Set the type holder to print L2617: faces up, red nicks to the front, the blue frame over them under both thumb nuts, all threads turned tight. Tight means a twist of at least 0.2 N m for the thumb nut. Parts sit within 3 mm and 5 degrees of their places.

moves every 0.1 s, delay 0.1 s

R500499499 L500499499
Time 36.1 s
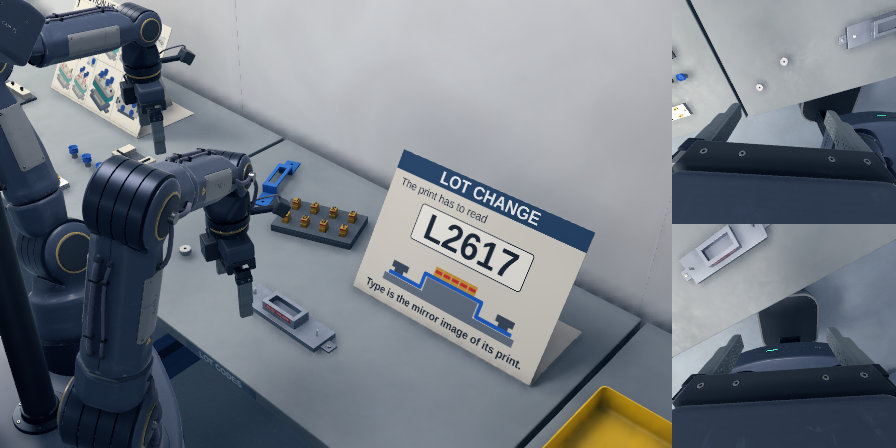C536 R459733521500600500541500409110e442641452 L411713613500600500541500409110e361643555

B499504497
B495515489
B491530478
B488543469
R497500502 B485553462
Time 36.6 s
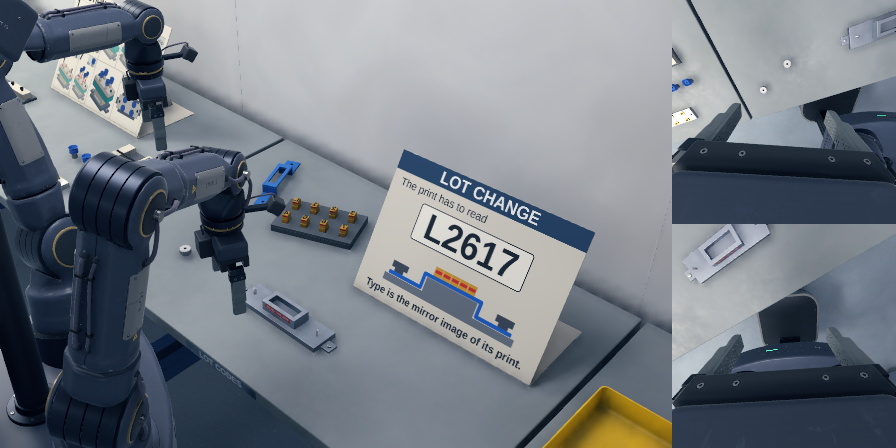C536 R455733524500600500537500407110e436641455 L412713618500600500537500407110e359643560

B484556459
B484558458
B485553462
B487544468
B491529478
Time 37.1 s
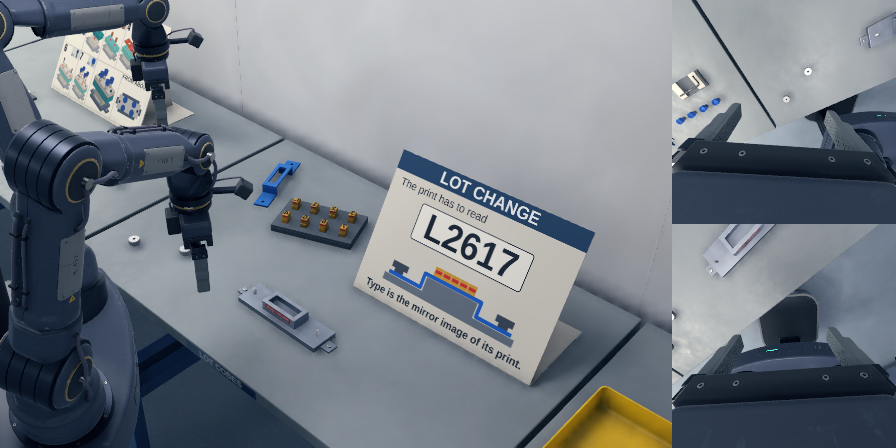C536 R441733539500600500523500403110e414641472 L411713638500600500523500403110e352643587

B496514489
hold
L500499498
hold
hold
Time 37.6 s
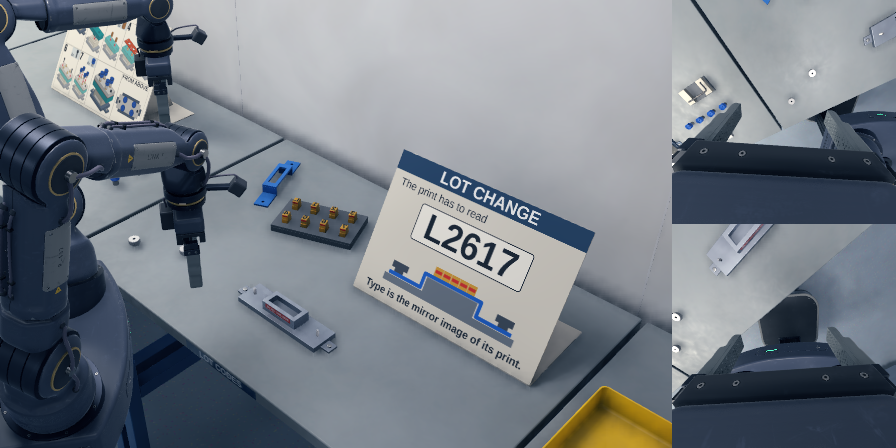C536 R439733540500600500521500402110e408641477 L413713641500600500520500402110e350644594

hold
hold
hold
L514508497500503500492
L529518496500505500476
L541526494500507500500
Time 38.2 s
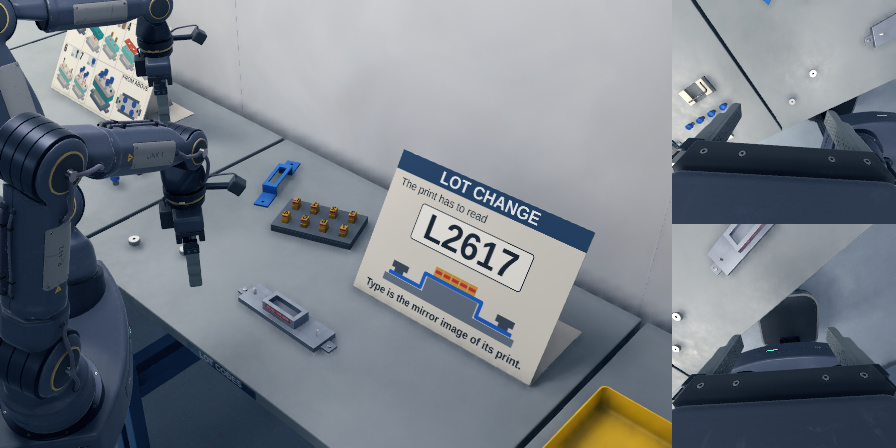C536 R439733541500600500521500402110e408641477 L414714641500600500519500402110e352643595

L545528494501508499460
L546529493501509499500
L546529493500509499464
L546529493500509500500
L546529493500509500477
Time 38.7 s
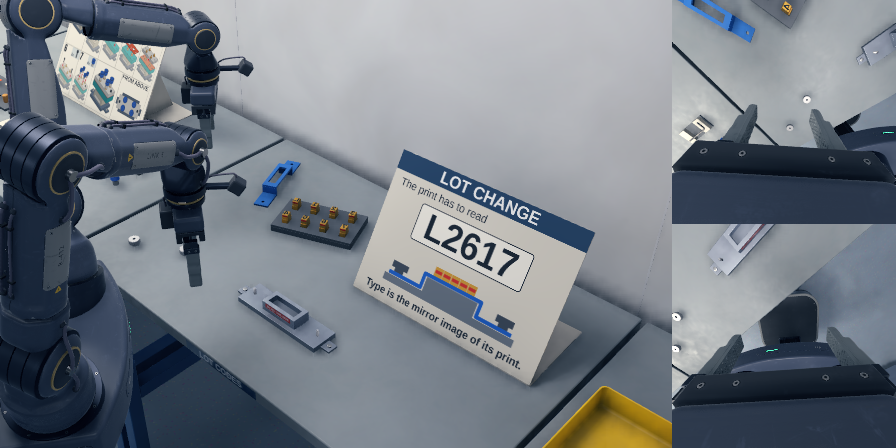C536 R439733541500600500521500402110e408641477 L437729638500600500505500400061e370646607

L547529493500509499500
L546529493500508499492
L546529493501508499500
L546529493501509499500
L547530493500509499500
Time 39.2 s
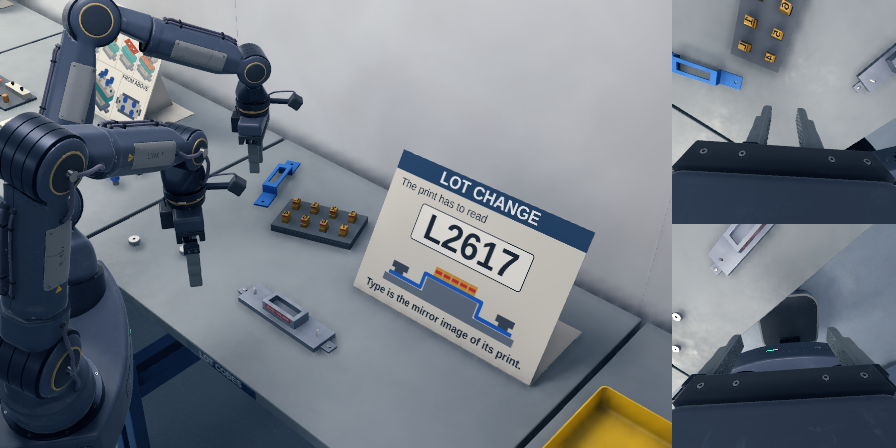C536 R439733541500600500521500402110e408641477 L461745635499600500490500401032e393654615

L546529493500509499500
L546529493500509499500
L547529492501509500500
L545528493501508500500
L543527494500508499500
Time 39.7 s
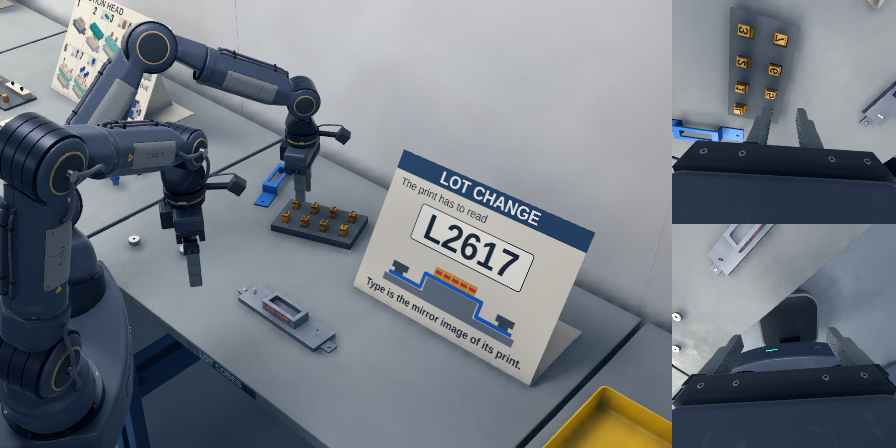C536 R439733541500600500521500402110e408641477 L486761632499600500474500404032e416669618

L535522495500506499500
L526515496500505499500
L520511497501504499500
L515509498501503499500
L509505499
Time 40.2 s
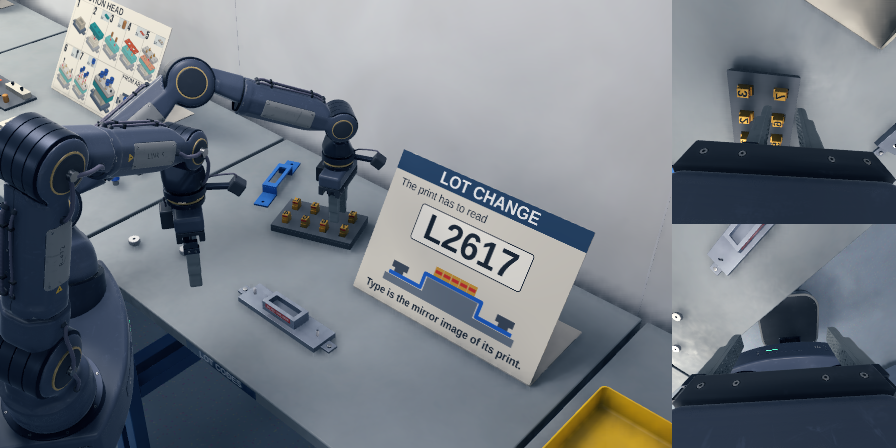C536 R439733541500600500521500402110e408641477 L503772630499600500463500407032e431685616

hold
hold
hold
L500499499
L500500499
L501507499
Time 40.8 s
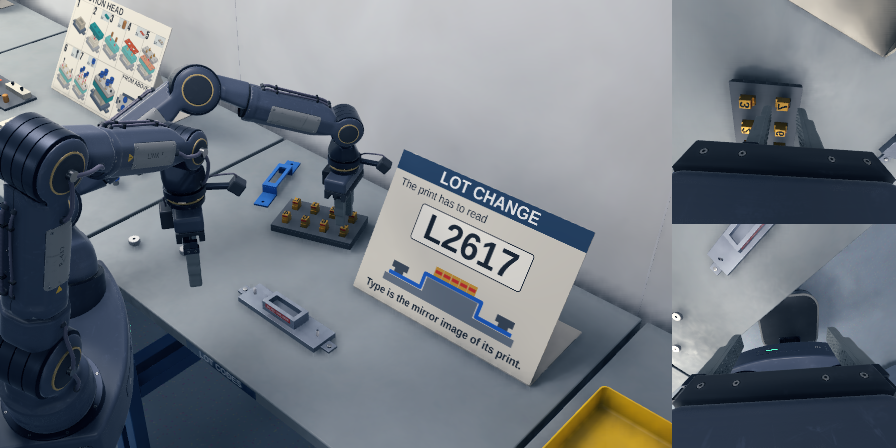C536 R439733541500600500521500402110e408641477 L505773630500600500462500407032e433687615

L503514500
L502518500
L501515500
L499508500
hold
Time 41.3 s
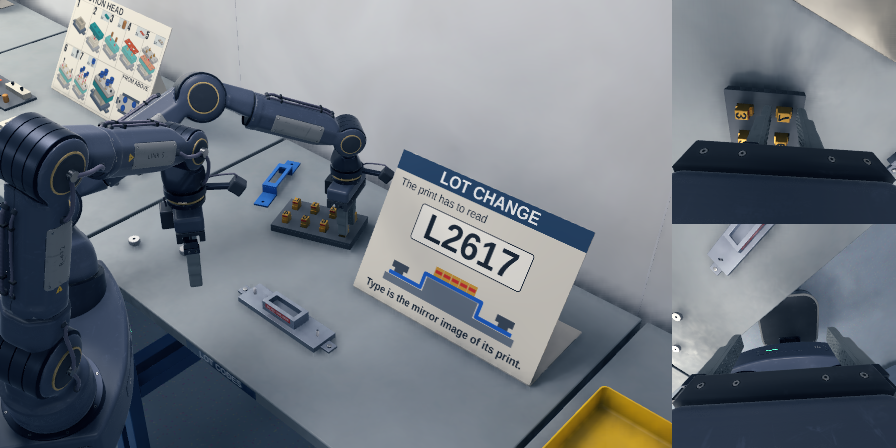C536 R439733541500600500521500402110e408641477 L507780630500600500462500407032e435692615

hold
L500498499500500500468
hold
hold
L499499499
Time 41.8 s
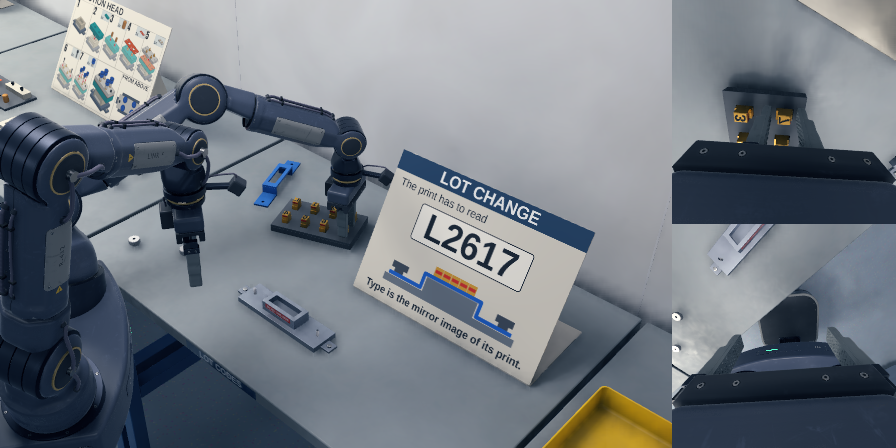C536 R439733541500600500521500402110e408641477 L507781630500600500462500407032e435692615

hold
hold
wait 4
L498498499
hold
hold
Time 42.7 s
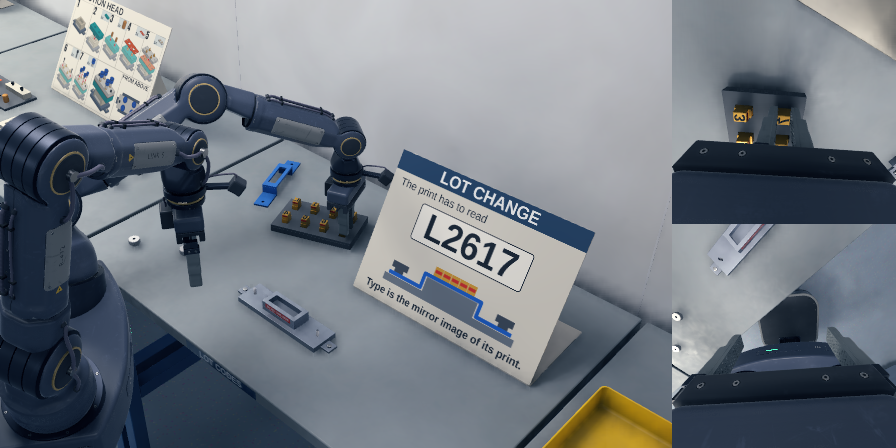C536 R439733541500600500521500402110e408641477 L506781630500600500462500407016e435692615

hold
L499485499
L499473499
L499472498
L497482495500501500500
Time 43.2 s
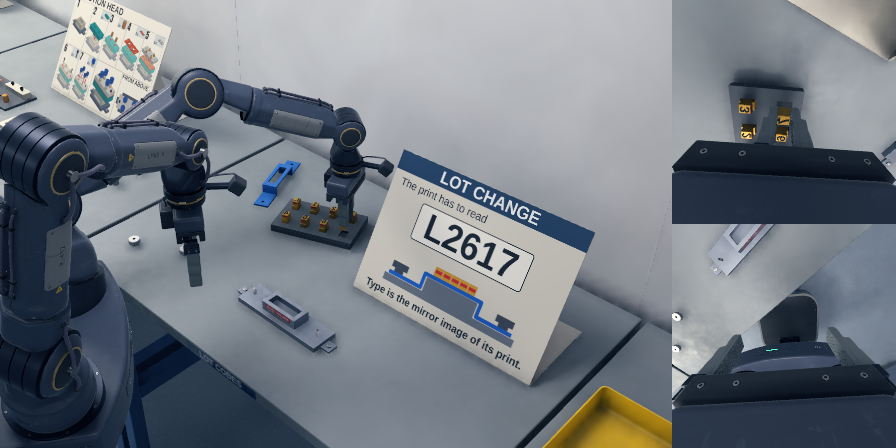C536 R439733541500600500521500402110e408641477 L506774630500600500462500407016e434689615

L491488486500503500500
L485491476500504500500
L477493464500506500500
L472496455500508500500
L470497452500508500500
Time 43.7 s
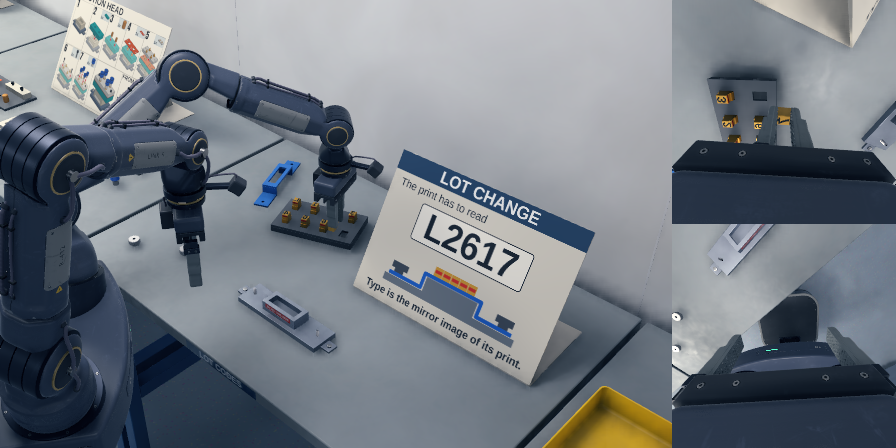C536 R439733541500600500521500402110e408641477 L499769618500600501455501410016e429679613

L469497451500508501500
L469496450499509501500e486479491
L470495451499509500500e487482491
L474496457500508500500
L478497463500507501500
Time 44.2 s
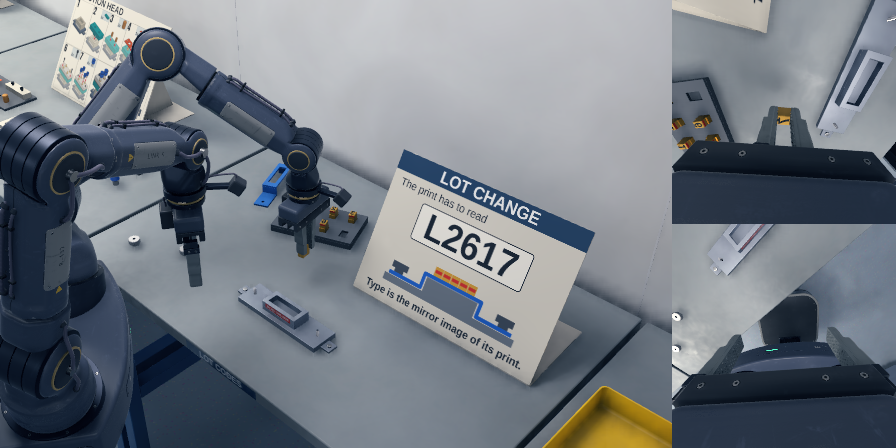C536 R439733541500600500521500402110e408641477 L484768593501600500442500418016e421666607

L484498472500505501500
L488499479500503500500
L486501477500504500500
L483503471500505500500
L482505467500506500500
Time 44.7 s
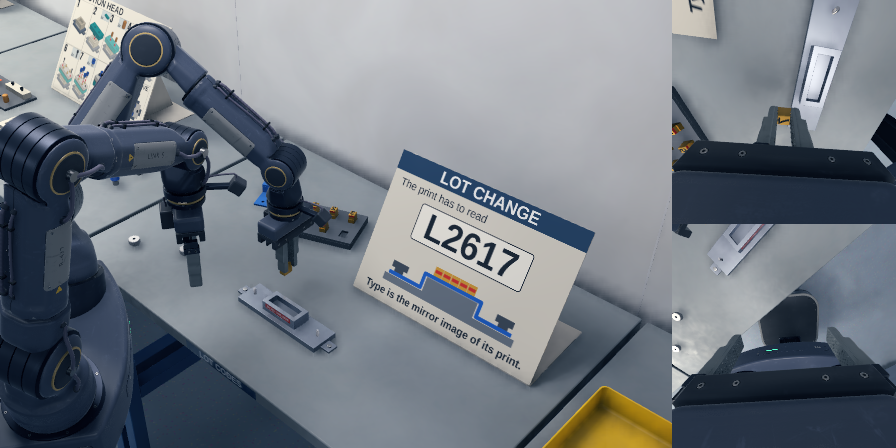C536 R439733541500600500521500402110e408641477 L476768579500600500435500424016e418661602

L484506471500505500500
L490504482499503500500
hold
hold
hold
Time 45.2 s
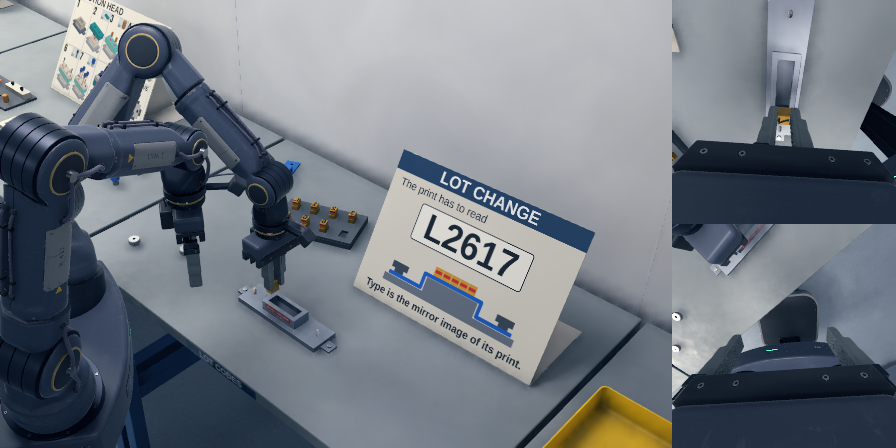C536 R439733541500600500521500402110e408641477 L471770570500600500431500428016e419660598

L501506499501501500500
L502513499
L502515499
L500512500
L499511500
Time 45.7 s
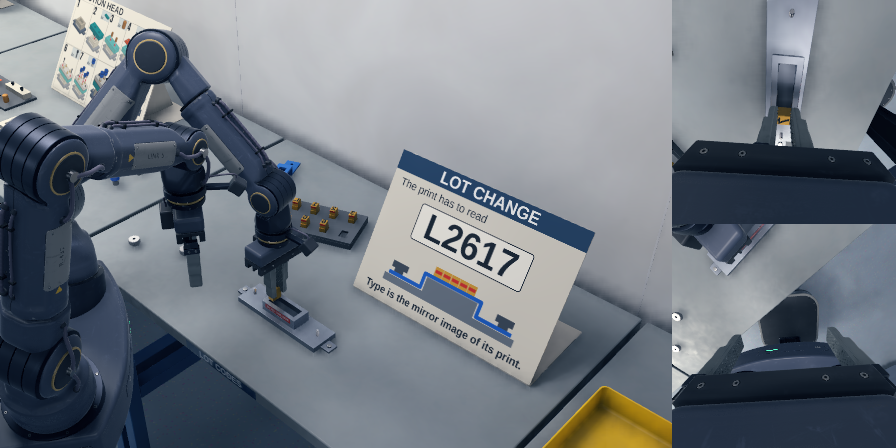C536 R439733541500600500521500402110e408641477 L472775569500600500430500428016e422662597

L499510500
L499506500
hold
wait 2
L499499500500500500512
hold
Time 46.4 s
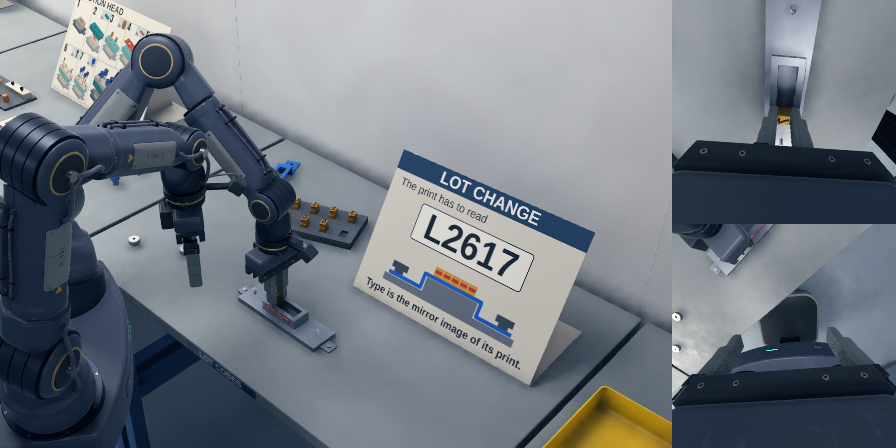C536 R439733541500600500521500402110e408641477 L472778570500600500430500428016e424664597

hold
hold
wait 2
L499491499
L500482500
L501481505500499500500
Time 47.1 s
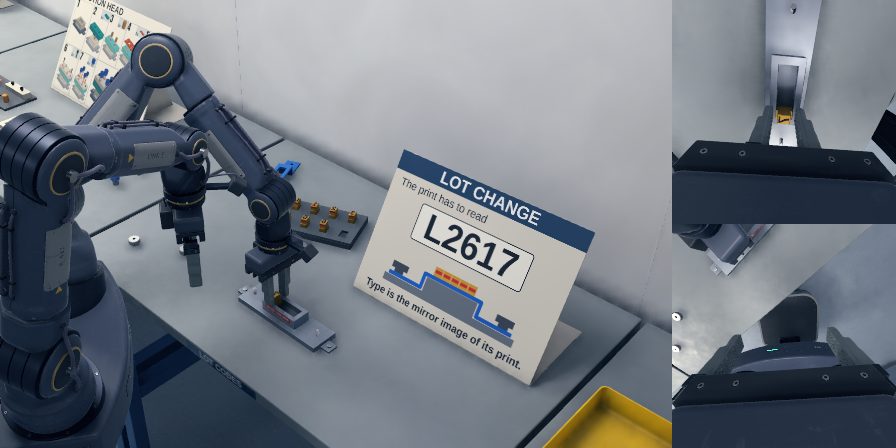C536 R439733541500600500521500402110e408641477 L472777570500600500430500428028e423664597

L502487512500498500503
L506492525500496500500
L509492538500495500500
L511493547500494500500
L512495551500493500500
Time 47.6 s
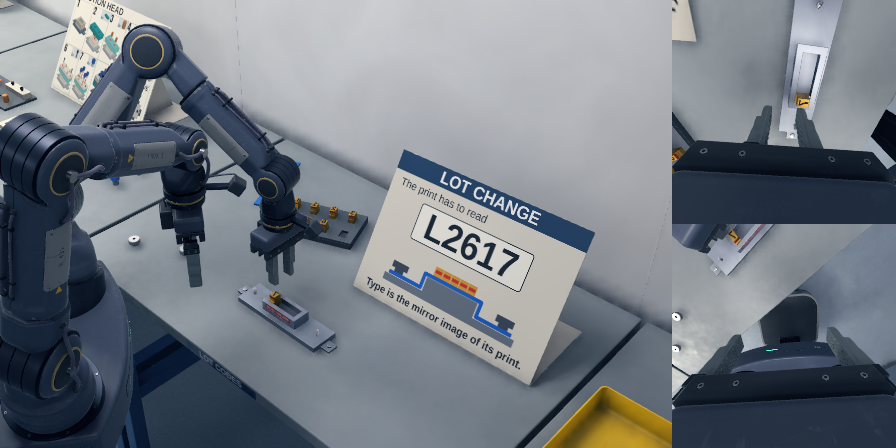C536 R439733541500600500521500402110e408641477 L475771579500600500434500425031e419662602

L512496553500493500500
L512497554500493500500
L512497552500493499500
L512497553501492499500
L511498553501493500500
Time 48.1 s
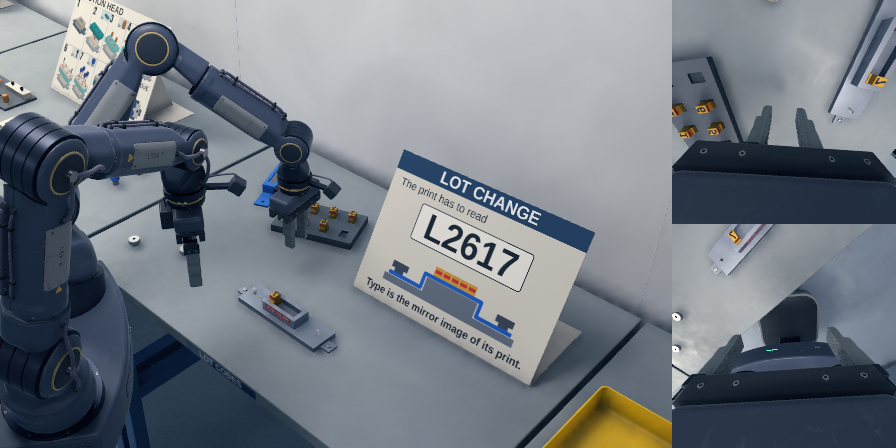C536 R439733541500600500521500402110e408641477 L481769607500600500444500417031e417665612

L510499552500493500500
L509500547500494500500
L507500539501494500500
L505501527501496500500
L503501521500497499500
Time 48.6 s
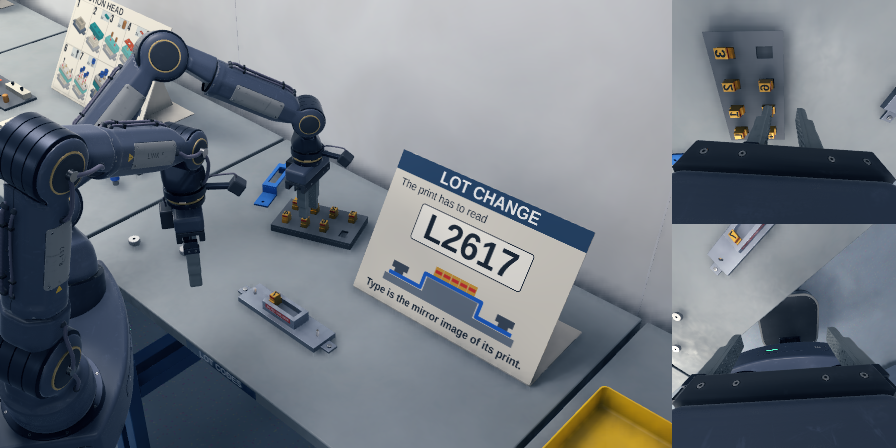C536 R439733541500600500521500402110e408641477 L486769632499600500454500411031e419673619

L504503524500497499500
L505505530500496500500
L506508533501495500500
L505509529501496500500
L502505517
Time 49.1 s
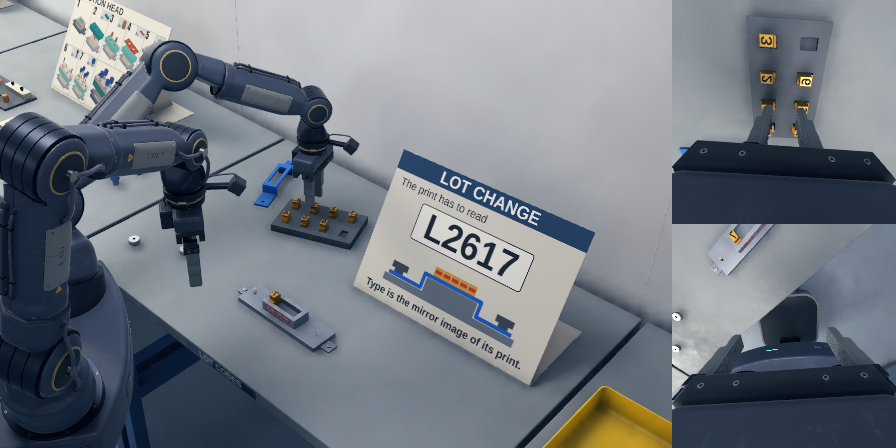C536 R439733541500600500521500402110e408641477 L489772647500600500460500408031e421680624

L500501505500499500500
hold
hold
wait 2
L499507500
L499516500
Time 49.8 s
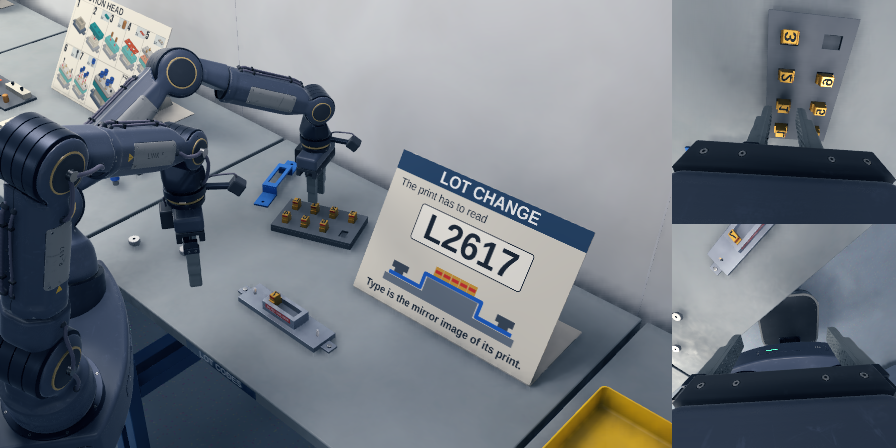C536 R439733541500600500521500402110e408641477 L490773651500600500462500407031e423684625

L499519500
L500515499
L500507499
hold
hold
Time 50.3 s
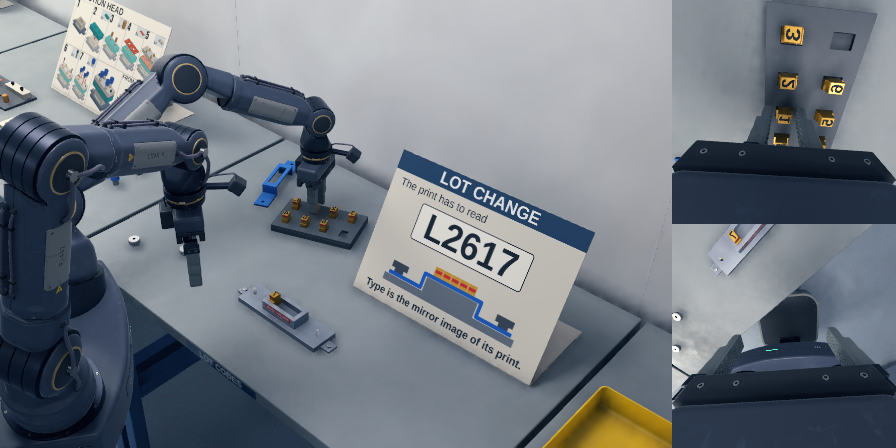C536 R439733541500600500521500402110e408641477 L490781652499600500462500407031e424687626

L499499499500500499469
hold
hold
hold
hold
hold
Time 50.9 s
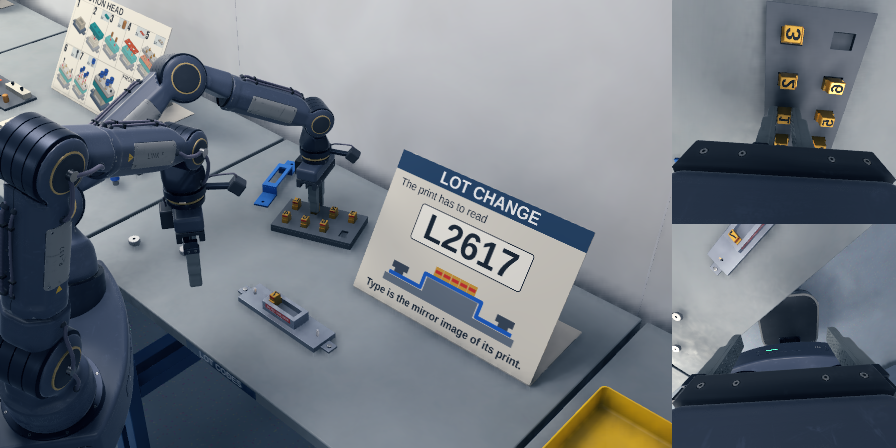C536 R439733541500600500521500402110e408641477 L490781652500600500462500407016e424687626

hold
hold
L499485499
L499472498
L500471497
L499481494500501500500
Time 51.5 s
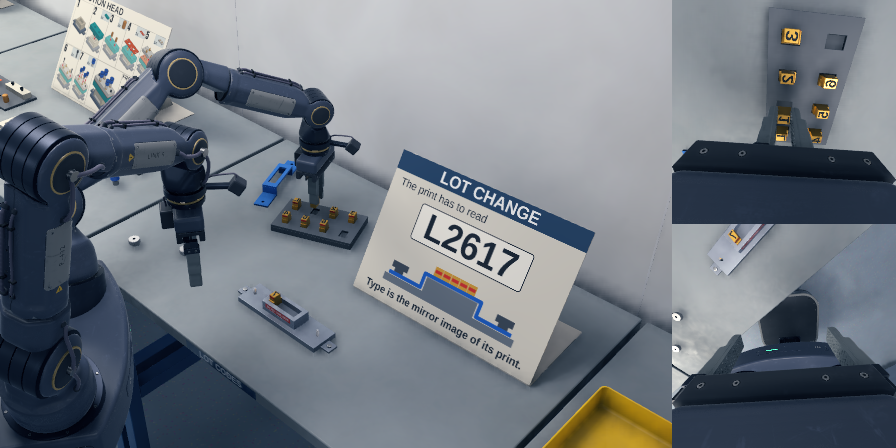C536 R439733541500600500521500402110e408641477 L490774651501600500462500407016e423684626

L497486483500502501500
L495485469500504500500
L493486455500506500500e491477488
L491488446500506500500e491477486
L491492442500506500500e493479484
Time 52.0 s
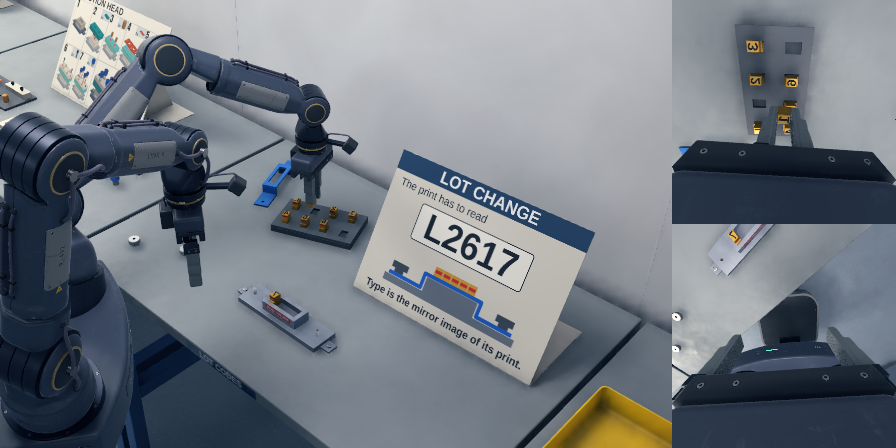C536 R439733541500600500521500402110e408641477 L488767637500600500456500410016e419675622

L491493442500507500500
L490495442500507501500
L490496442500507501500
L490498440500507500500
L489499443500507500500
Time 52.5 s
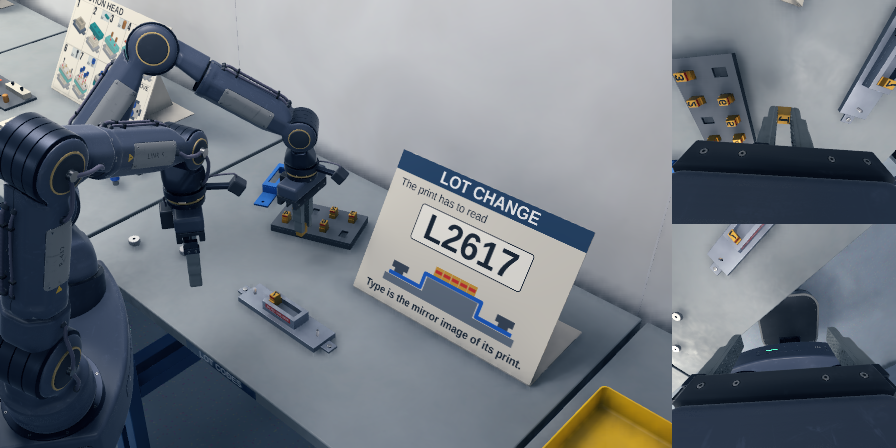C536 R439733541500600500521500402110e408641477 L483765607500600501446500416016e417666612

L490501451499507500500
L492502461499505500500
L493502471500504500500
L493503475500503500500
L491505468500504500500
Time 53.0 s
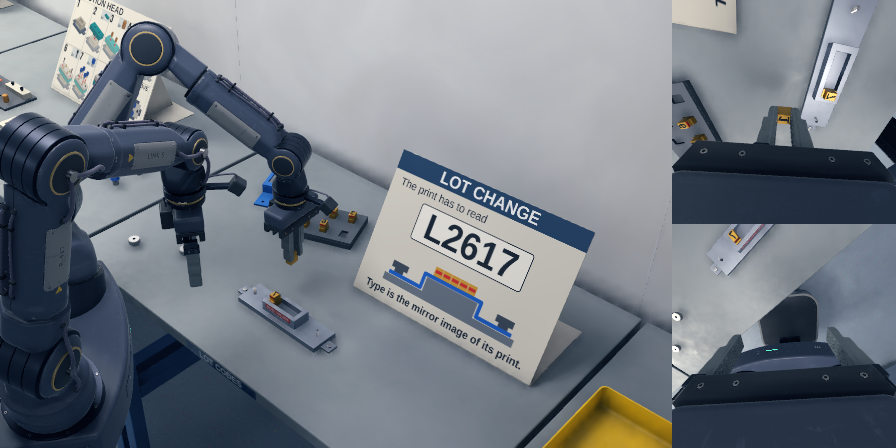C536 R439733541500600500521500402110e408641477 L479766586500600501438500422016e418662605

L489508459500506500500
L489509458500506500500
L490509465500505500500
L493505479
hold
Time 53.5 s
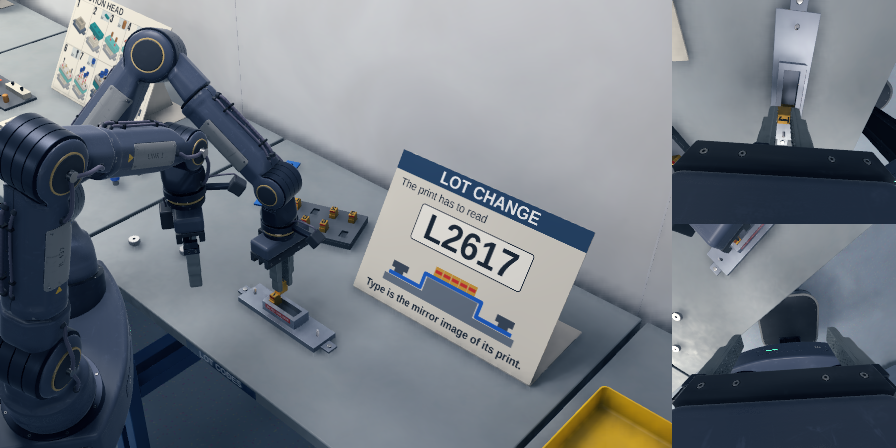C536 R439733541500600500521500402110e408641477 L474770568500600501431500428016e421662597

hold
hold
hold
L500506500500501500500
L500513501
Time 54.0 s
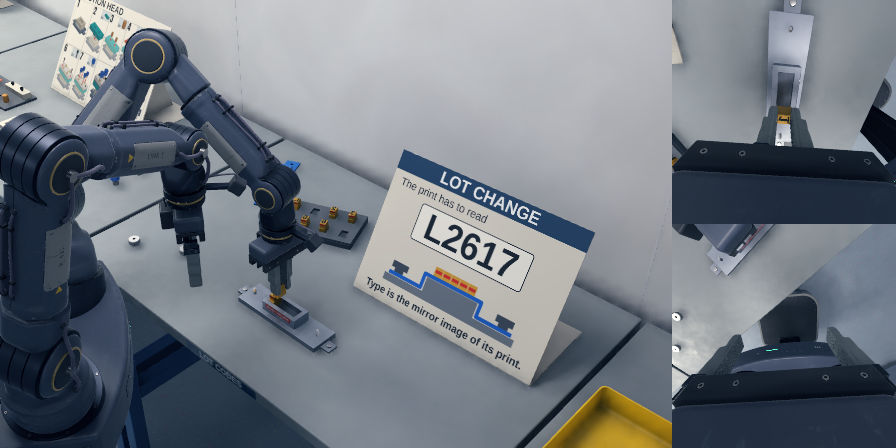C536 R439733541500600500521500402110e408641477 L474771567500600500431500428016e421662596

L499515501
L499512500
L499510499
L500509500
L499506500
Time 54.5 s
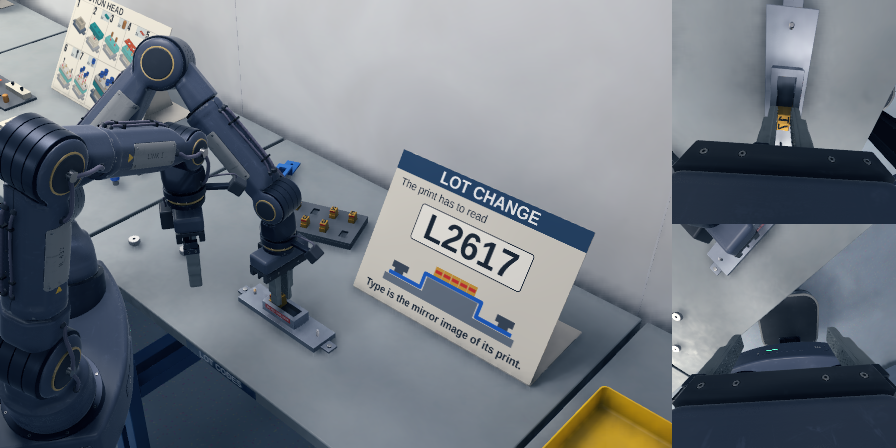C536 R439733541500600500521500402110e408641477 L474777567500600500430500428016e425665596

hold
hold
L499500500500500500512
hold
hold
hold
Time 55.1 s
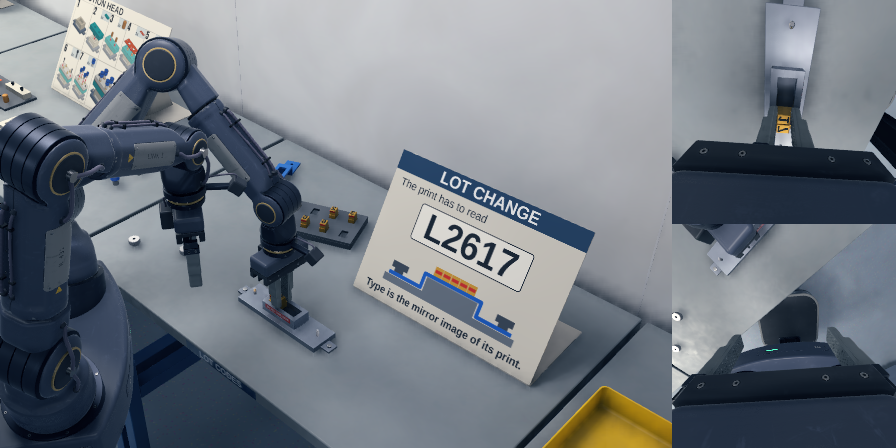C536 R439733541500600500521500402110e408641477 L474779567500600500430500428024e426665596

hold
hold
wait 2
L500490500
L500482500
L501482504500499500500
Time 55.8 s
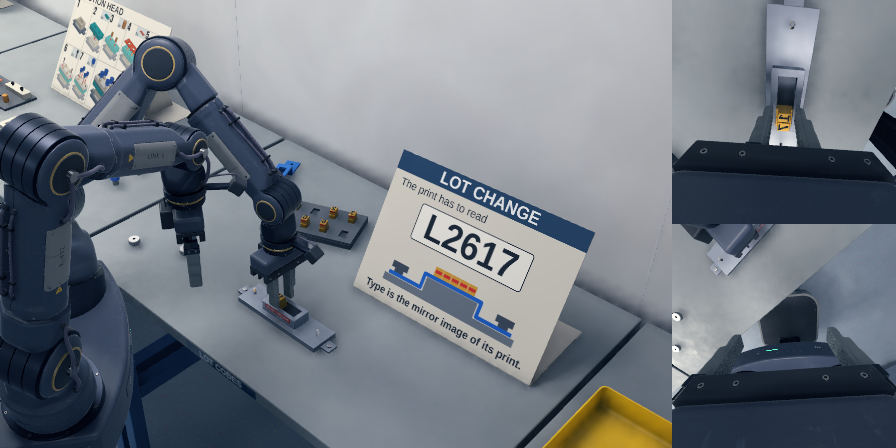C536 R439733541500600500521500402110e408641477 L475776567500600500430500428028e425665596

L503488510500498500503
L507491523500496500500
L511492535500494500500
L514493545500492500500
L516495550500491500504
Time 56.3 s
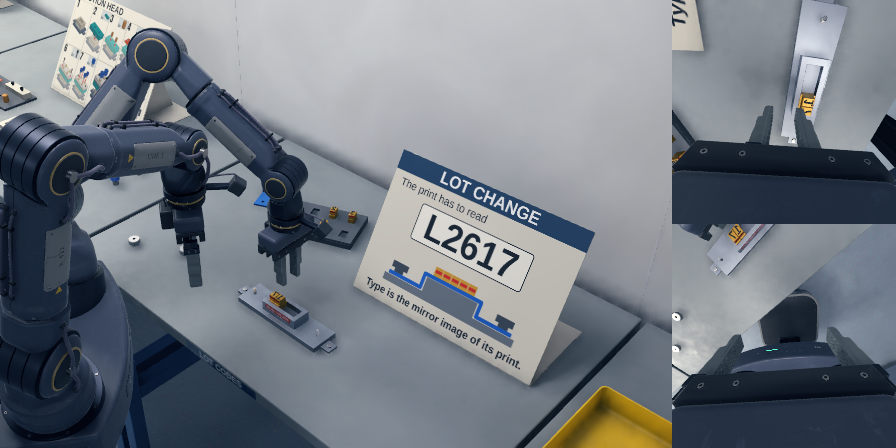C536 R439733541500600500521500402110e408641477 L478771578500600500435500424031e421663600

L516497552500492500500
L516498550500492500500
L517498550501491499500
L517498549501492499500
L514499543500493500500
